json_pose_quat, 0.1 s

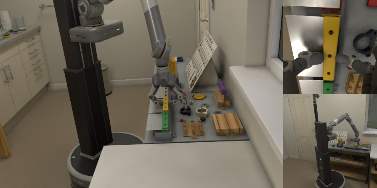R 608 -144 827, 1 1 -100, 87 49 2, 22, tips 0 -24 157, 30 95 176, 0 22 161, -30 95 176. Base. Camera 1304 -1263 1457, -55 74 -39, 82 56 -10
{"arm": {"position": [0.608, -0.144, 0.827], "rotation": [0.003, 0.505, 0.863, 0.007], "gripper": 0.022, "thumb": [0.000, -0.024, 0.157], "index": [0.030, 0.095, 0.176], "middle": [0.000, 0.022, 0.161], "ring": [-0.030, 0.095, 0.176]}, "base": [0.000, 0.000, 0.000]}

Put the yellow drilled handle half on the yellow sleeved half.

{"arm": {"position": [0.608, -0.144, 0.826], "gripper": 0.027, "thumb": [0.000, -0.027, 0.157], "index": [0.030, 0.094, 0.176], "middle": [0.000, 0.025, 0.160]}}
